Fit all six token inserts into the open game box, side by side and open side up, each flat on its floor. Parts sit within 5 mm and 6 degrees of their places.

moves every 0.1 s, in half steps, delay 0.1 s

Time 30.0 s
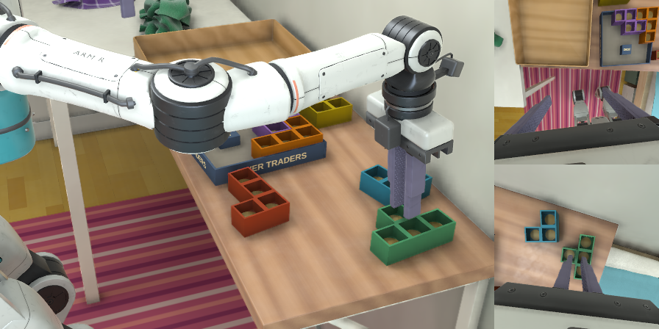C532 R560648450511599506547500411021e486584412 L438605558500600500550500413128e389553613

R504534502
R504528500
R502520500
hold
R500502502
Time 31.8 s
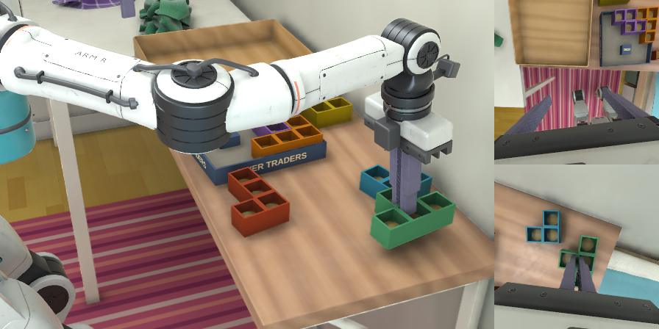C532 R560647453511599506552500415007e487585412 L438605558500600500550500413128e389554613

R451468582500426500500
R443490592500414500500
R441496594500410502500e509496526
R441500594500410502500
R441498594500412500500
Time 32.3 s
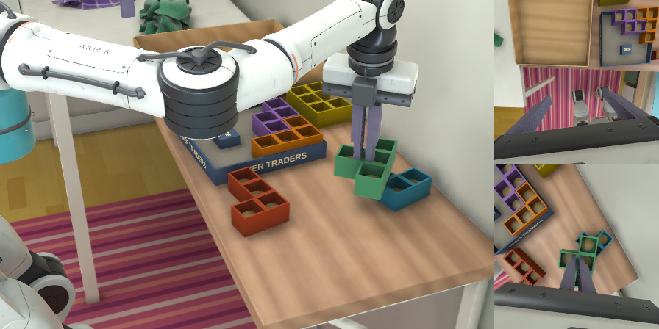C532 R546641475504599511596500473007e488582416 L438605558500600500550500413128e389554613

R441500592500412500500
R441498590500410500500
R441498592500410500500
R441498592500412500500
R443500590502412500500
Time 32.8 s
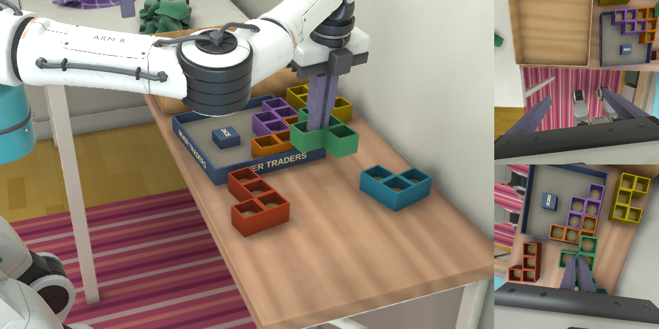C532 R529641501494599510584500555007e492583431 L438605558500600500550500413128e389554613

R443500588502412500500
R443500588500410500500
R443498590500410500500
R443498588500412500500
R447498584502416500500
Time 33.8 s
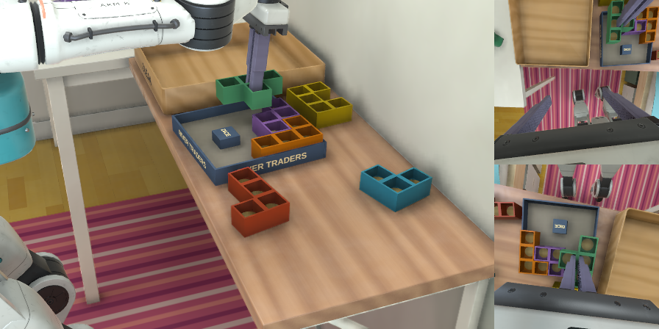C532 R504641542489599496460500592007e486580474 L438605558500600500550500413128e389554613

hold
R500498500
hold
hold
R500502500
R500508502500500502500
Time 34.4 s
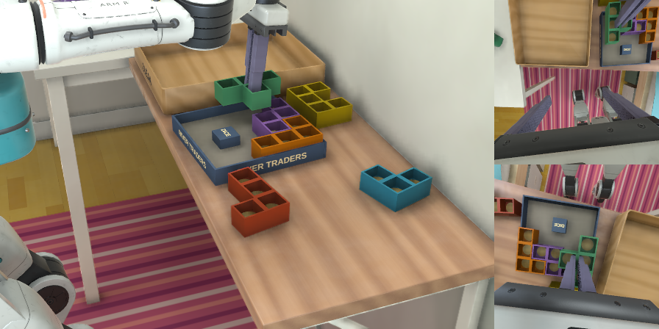C532 R503642542490599495458500591007e485580475 L438605558500600500550500413128e389554613

R500516500
R500522500
R500526500
R500526500
R500526500
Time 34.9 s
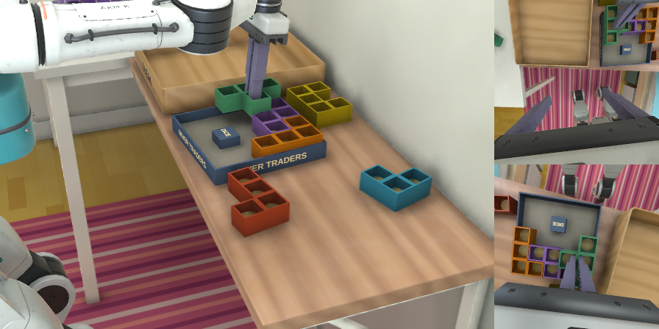C532 R503647543489599495458499591007e485583475 L438605558500600500550500413128e389554613

R500524500
R500518500
R500512500500500500514
hold
hold
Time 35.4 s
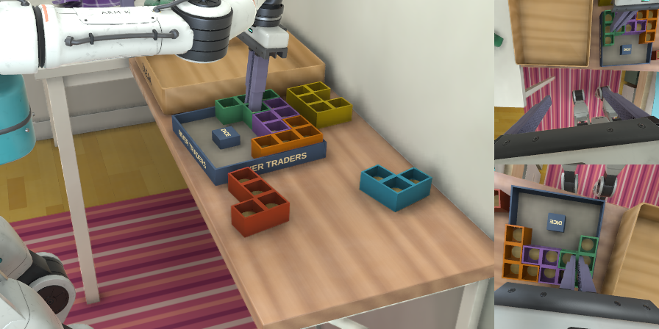C532 R503653542489599495458500591007e484586475 L438605558500600500550500413128e389554613

hold
hold
hold
R500486502
R504470504500500498500
R514466509504500494500
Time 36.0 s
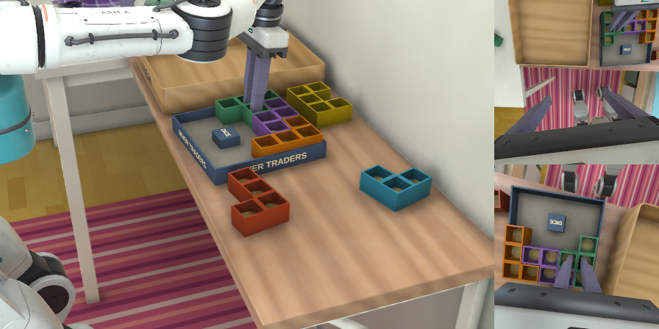C532 R503652543489599495458500591021e484585476 L438605558500600500550500413128e389554613

R529474517507500486500
R555486530511500474500
R576496543515500465500
R582498551519498461500
R578498547519498461500
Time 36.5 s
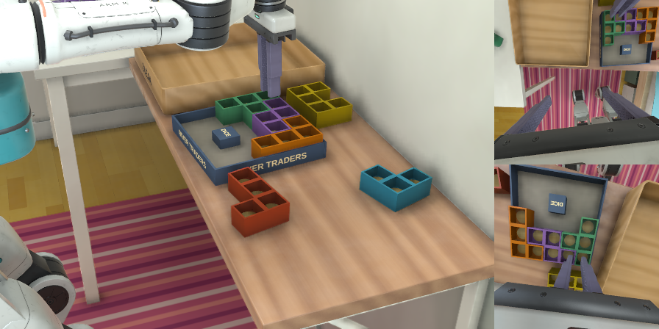C532 R517646551511599505457500591021e484581477 L438605558500600500550500413128e389554613

R557504534515500471500
R535510521509500482500
R518508509
R506502504
hold
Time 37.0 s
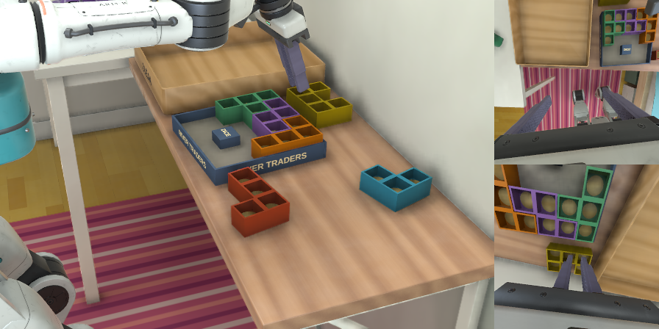C532 R528647557529595514457500590021e484582477 L438605558500600500550500413128e389554613

hold
R502510500500500498500
R506520502
R508528506
R508530506
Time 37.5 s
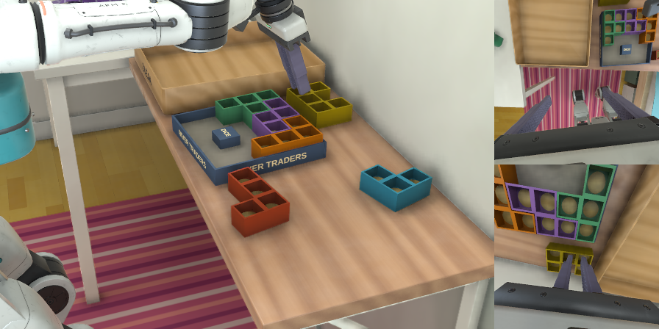C532 R529649557530594514457500590021e484583478 L438605558500600500550500413128e389554613

R506528504
R506518502
R504510502
hold
hold
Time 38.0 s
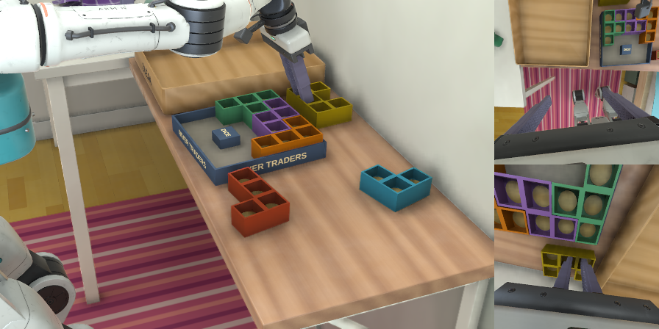C532 R531655558530595514457500590021e482586480 L438605558500600500550500413128e389554613

R500500500500500500479
hold
hold
hold
hold
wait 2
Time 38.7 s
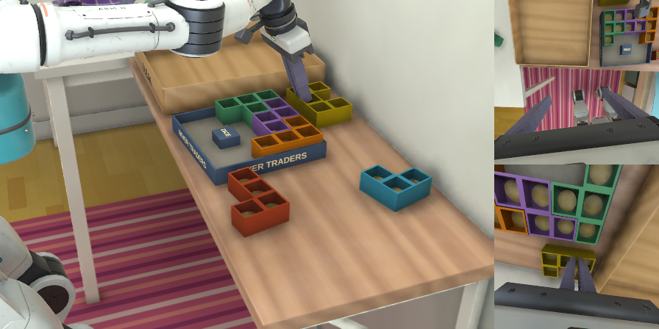C532 R531655559530595514457500590007e482586480 L438605558500600500550500413128e389554613

hold
R500484500
R500466498502502500500
R498440494502512500500
R493424486500528500500
R487438472498554500500
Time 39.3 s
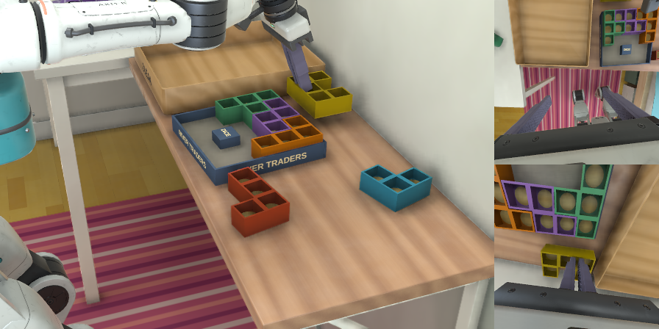C532 R530647558530595513463499593007e483582479 L438605558500600500550500413128e389554613

R481468463498576500500
R478488457500586498500
R476496455500590498500
R476498453500592500500
R474498455500592500500
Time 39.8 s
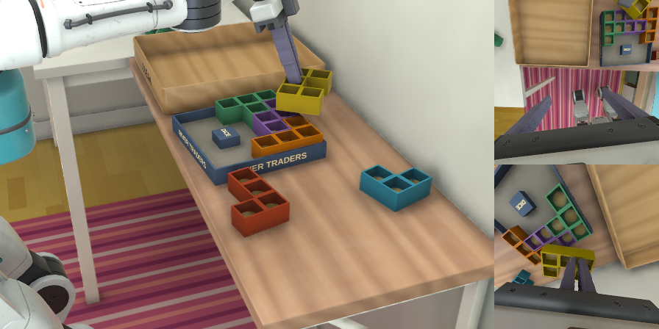C532 R525640547530595488537500593007e481577483 L438605558500600500550500413128e389554613

R472498455500590500500
R468500457500590500500
R468500459498590500500
R468500459498590500500
R469498461498590498500
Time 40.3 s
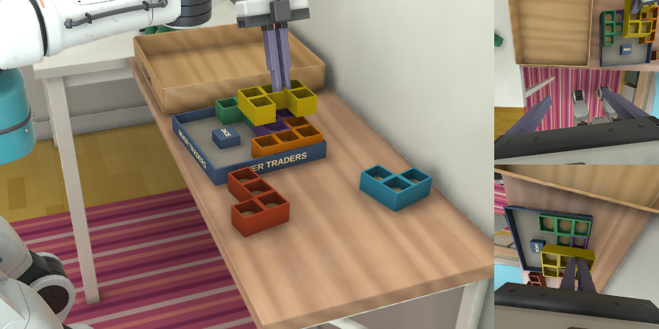C532 R516640534507595468597500523007e478578488 L438605558500600500550500413128e389554613

R469498461500592500500
R469498463500592500500
R471498465500590500500e532504445
R471498467498588500500e534486433
R471500469498586500500e535482429
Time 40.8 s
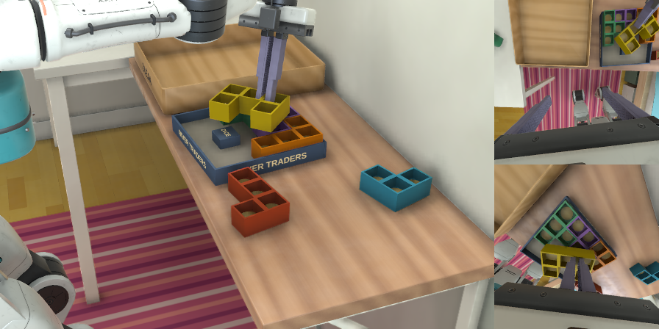C532 R508640524481595474581500442007e485578475 L438605558500600500550500413128e389553613

R475498473500576502500e529498425
R481498479500562502500e522506437
R487502486500542502500
R492508494500522502500
R496504498500508500500
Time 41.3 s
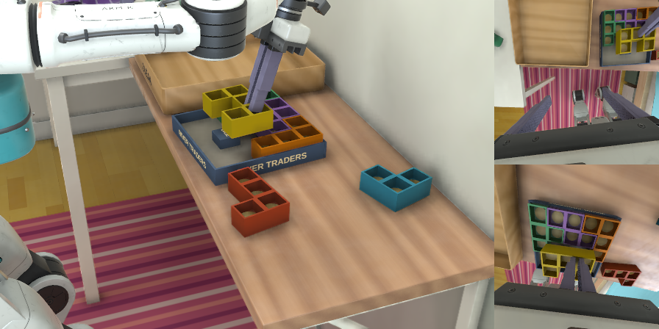C532 R503641519470594486543500410007e490579461 L438605558500600500550500413128e389554613

R498500500500502500500
R500498500
hold
hold
R500504500
R500508500
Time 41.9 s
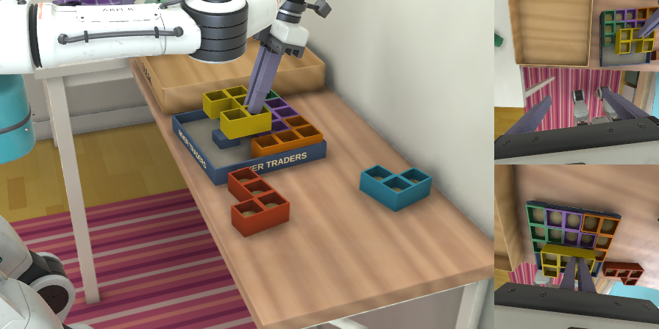C532 R503641519470594486542500409007e490579460 L438605558500600500550500413128e389553613

R500516500
R500522502
R498526500
R500526500
R500524500
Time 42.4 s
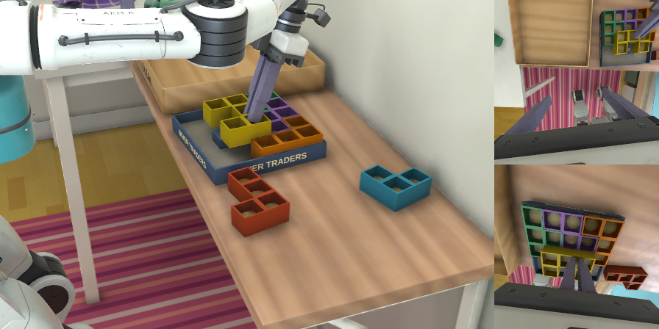C532 R503647519470594486542500409007e490582461 L438605558500600500550500413128e389553613

R500522500
R500518500
R500512500500500500514
R500506500
hold
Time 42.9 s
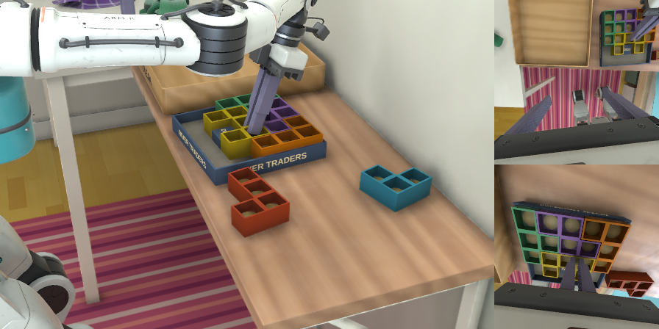C532 R503652519470594486542500409007e490584461 L438605558500600500550500413128e389553613

hold
hold
hold
R504486502
R510470502
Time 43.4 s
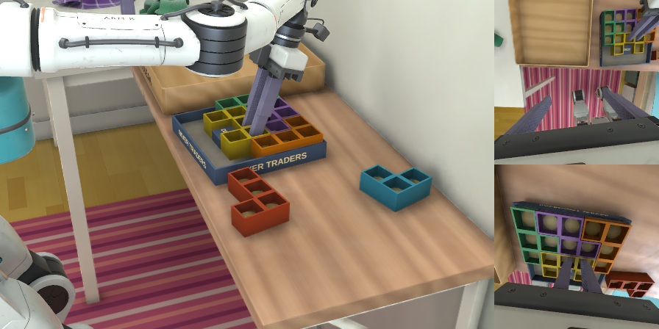C532 R503652519470594486542500409021e490585461 L438605558500600500550500413128e389553613

R518466493502500496500
R529474479504498492500
R554486458507494486500
R576496441509492480500
R586500433511492478500
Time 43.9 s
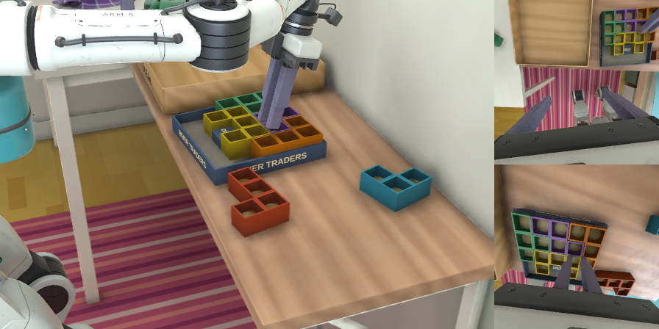C532 R513646513479597490545500411021e491581455 L438605558500600500550500413128e389553613

R587502431513490477500
R589502431513490477500
R589500431513492477500
R589500431513492475500
R588500433513490475500
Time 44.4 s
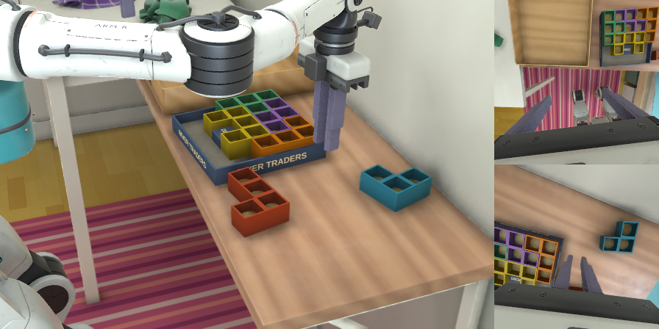C532 R537646494500600501552501415021e492579435 L438605558500600500550500413128e389553613

R584500435513490477500
R578500441513492481500
R556504456509496486500
R535510475506498490500
R516508489
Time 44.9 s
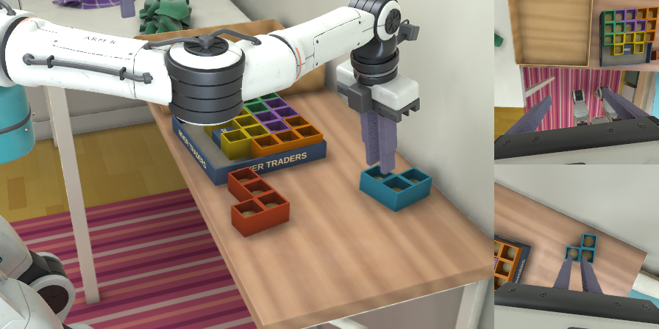C532 R556647478517598512558500419021e490580420 L438605558500600500550500413128e389553613

hold
R500498500500500500500
hold
R500502500
R500510502
R502518504
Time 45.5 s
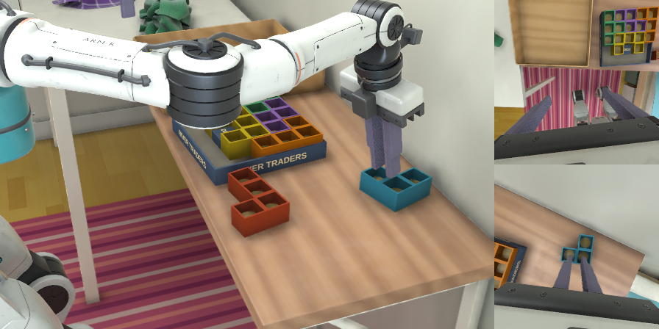C532 R558648478518597513559500419021e489581419 L438605558500600500550500413128e389553613

R504528504
R506532504
R506528504
R504520504
hold
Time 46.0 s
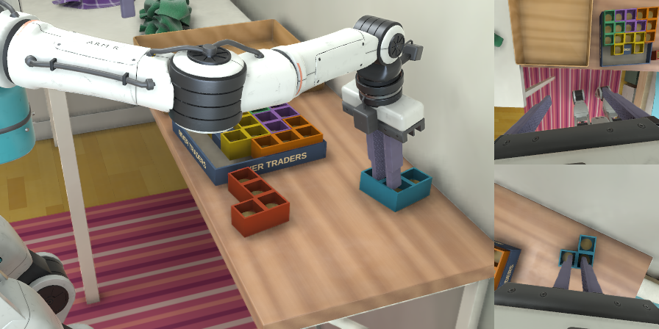C532 R559655479518598513559500419021e490584421 L438605558500600500550500413128e389553613

R500502500
R500500500502500500479
hold
R500500500500500500500
hold
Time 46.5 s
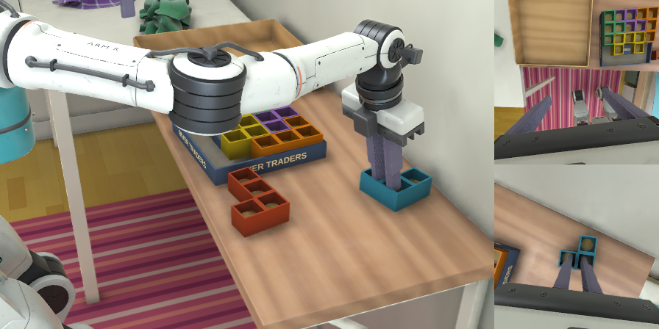C532 R559656479518597514559501419021e490585421 L438605558500600500550500413128e389553613

hold
hold
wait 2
R500484500
R498466500
R486440505
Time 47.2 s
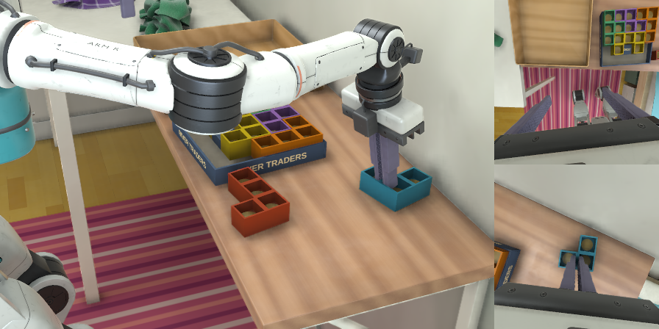C532 R559655479518597513559500419007e490584421 L438605558500600500550500413128e389553613

R466428509500502500500
R437442518500506500500
R411470527500508500500e487482460
R397490532500508500500
R393498532500508502500
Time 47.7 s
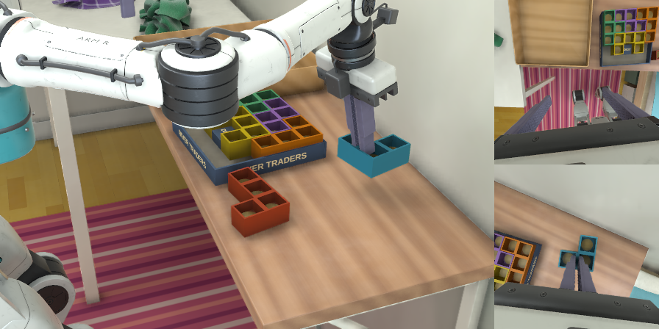C532 R546641483520597513556500417007e488578414 L438605558500600500550500413128e389553613

R391502532500508502500
R391502534500508502500
R391502532500508502500
R393502532500508502500
R395502532500508502500
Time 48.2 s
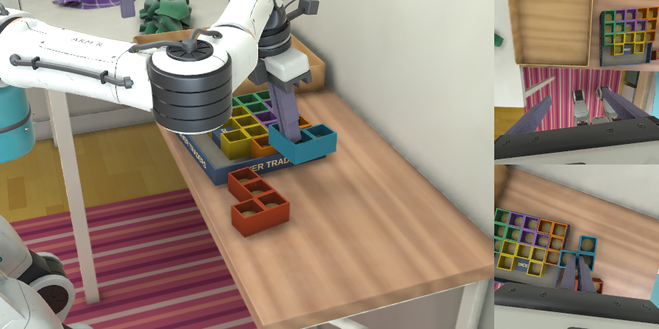C532 R517640492521597511549500413007e486578411 L438605558500600500550500413128e389553613

R397500532500508502500e513494532
R411500527500506502500
R429500523500506502500
R453504516
R474508509
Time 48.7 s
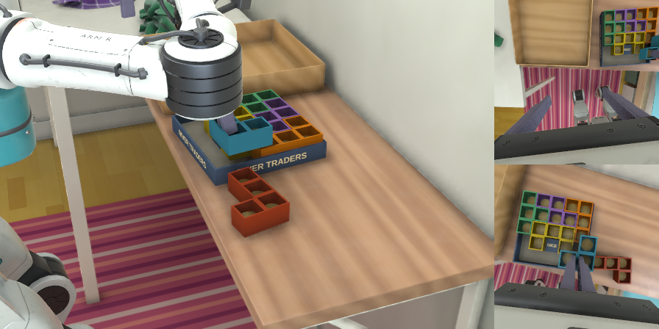C532 R491640499521597510543500410007e489578419 L438605558500600500550500413128e389554613

R488506502
hold
hold
hold
R502504500
R502510500
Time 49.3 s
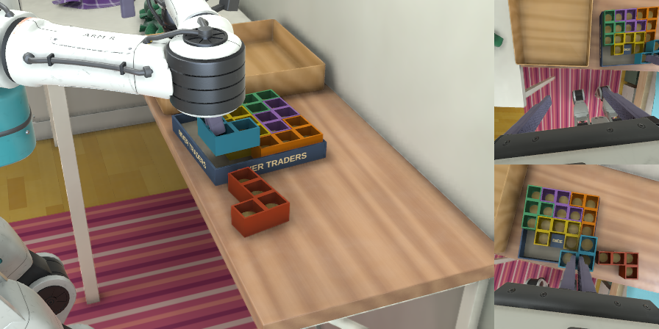C532 R488642500520597510542500409007e490578420 L438605558500600500550500413128e389554613

R500516500
R500522500
R500526502
R500528500
R500526500
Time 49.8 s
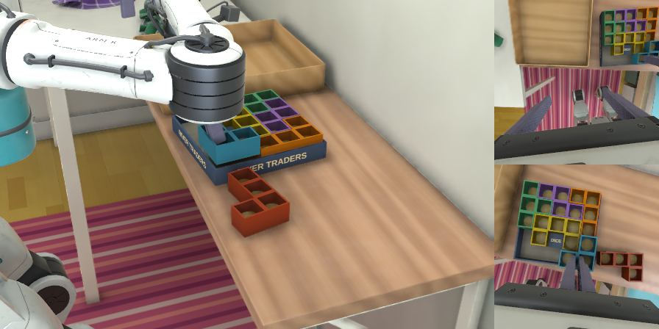C532 R488647501520597510542500409007e490581420 L438605558500600500550500413128e389554613

R500522500
R500518500
R500512500500500500514
R500506500
hold
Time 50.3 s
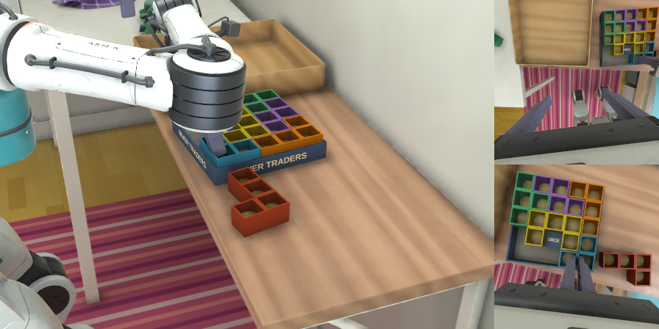C532 R488652500520597510542500409007e490584420 L438605558500600500550500413128e389554613

hold
hold
hold
R496486498
R496470494
R503468486498500502500
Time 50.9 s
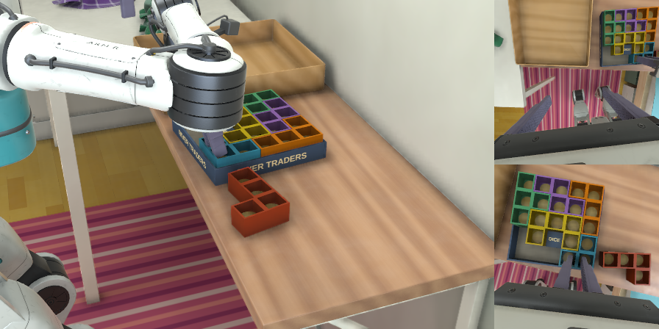C532 R487651500520597510542500409021e490583420 L438605558500600500550500413128e389554613

R515474475498498504500
R532486451496496510500
R547496428493494514500e476486437
R553500420493492514500e472484439
R553500420493492514500e472492445
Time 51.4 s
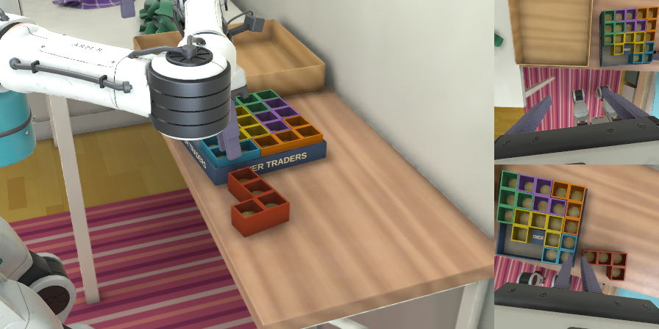C532 R495646487512599507546500411021e486580410 L438605558500600500550500413128e389554613

R551502420491492514500
R547504426490492512500
R536504447494494508500
R521508467496498504500
R509506486
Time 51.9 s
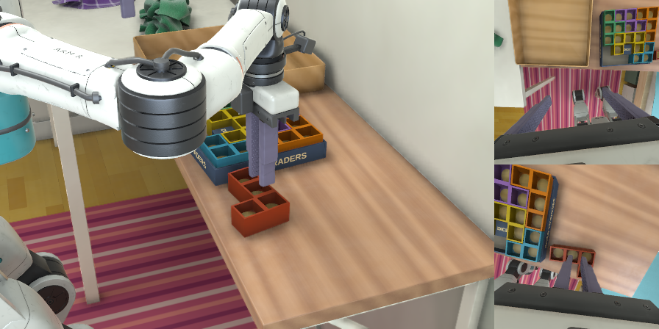C532 R507647469500600501551501414021e480579399 L438605558500600500550500413128e389554613

R504502496498500500500
hold
hold
R498510500
R498520500
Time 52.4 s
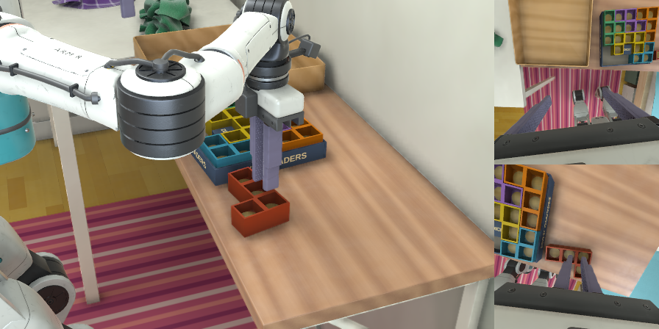C532 R508648468500600500551500414021e480579399 L438605558500600500550500413128e389554613

R500530500
R500532500
R500528500
R500520500
R500510500
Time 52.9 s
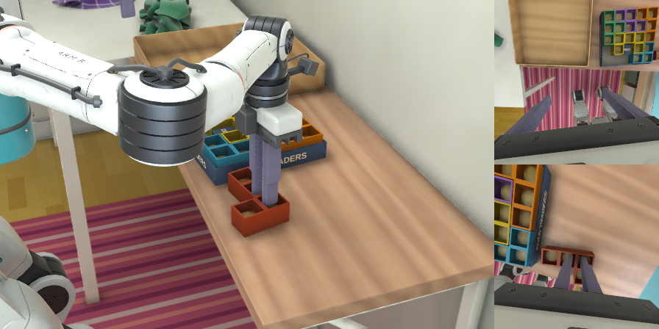C532 R508655468500600500551500414021e480581399 L438605558500600500550500413128e389554613

hold
hold
R500500500500500500479
hold
hold
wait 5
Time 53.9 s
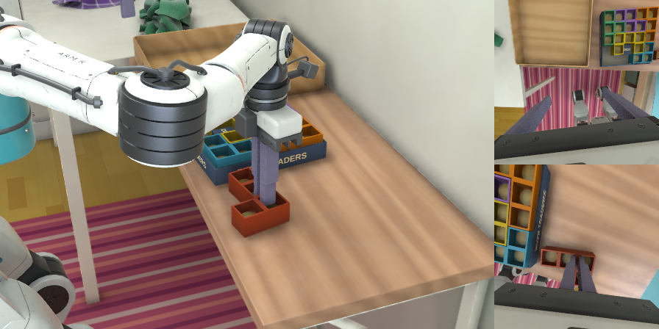C532 R508656468500600500551500414007e480581399 L438605558500600500550500413128e389554613

hold
hold
R500486500
R500468500
R500442502
R500424502500498500500
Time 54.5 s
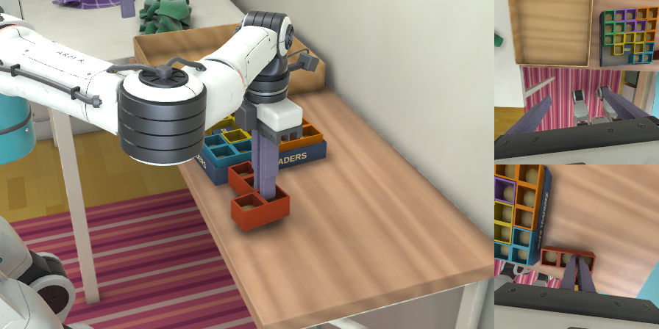C532 R508651468500600500551500414007e480580399 L438605558500600500550500413128e389554613

R494440508500488500500
R489470518500472500500
R481490537500448500500e517490525
R472496553500426500500
R468498559500416500500
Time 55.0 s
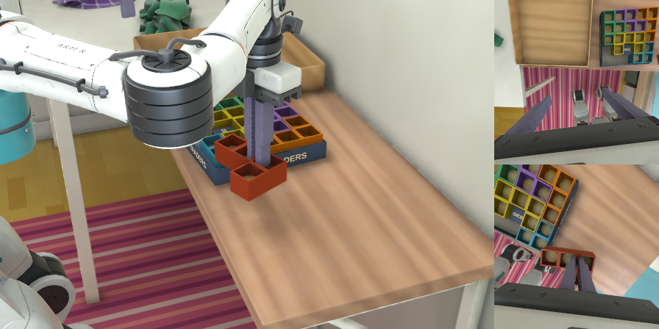C532 R505641474500600500574500433007e482577401 L438605558500600500550500413128e389554613

R466500561500414502500
R466500561500414502500
R466498561502414500500
R466498561502412500500
R466498561500412500500e518498557
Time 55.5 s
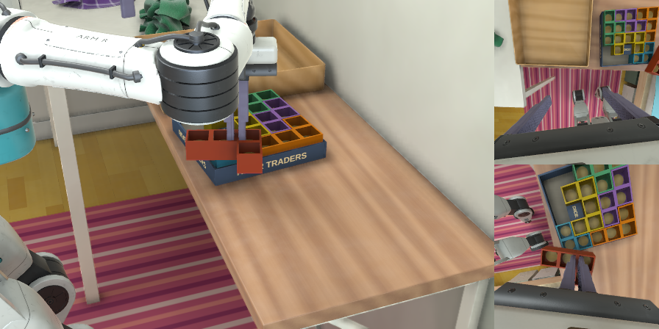C532 R496641491500600500600500510007e488578415 L438605558500600500550500413128e389554613

R468500559500414500500e516492559
R468498561500414500500
R466498561500412500500
R466498561502412500500
R466500559502412500500
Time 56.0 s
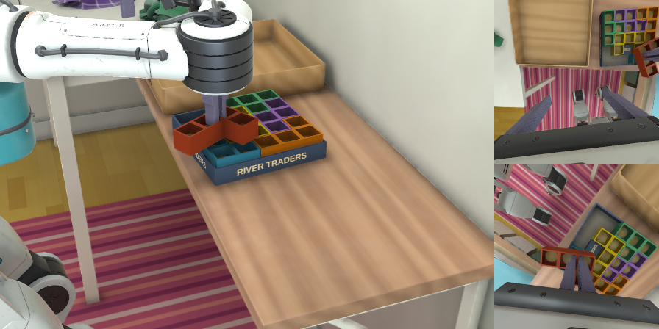C532 R486641508500600500559500581007e492577432 L438605558500600500550500413128e389554613

R466498559500412500500
R468498559500414500500
R470498559500418500500
R474500551500428500500
R477500539502442500500
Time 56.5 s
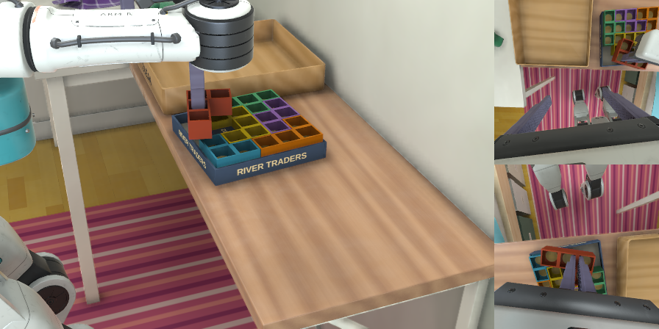C532 R478641524500600500483500599007e492577449 L438605558500600500550500413128e389554613

R485502525502462500500
R493504514500478500500
R496504506
hold
R500500500
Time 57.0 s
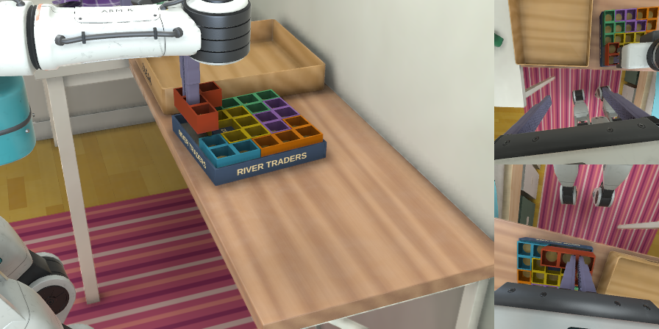C532 R475642529500600500458500591007e491578456 L438605558500600500550500413128e389554613

R502500500500500498500
hold
R500498500
hold
R498502500
R498508500
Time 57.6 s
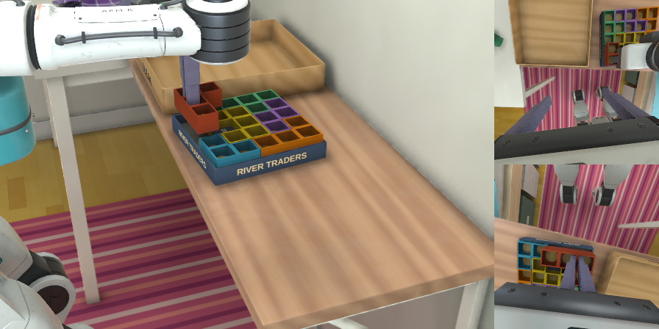C532 R475642529501600500458500591007e491578456 L438605558500600500550500413128e389554613

R500516500
R500520500
R500524500
R500526500
R500526500
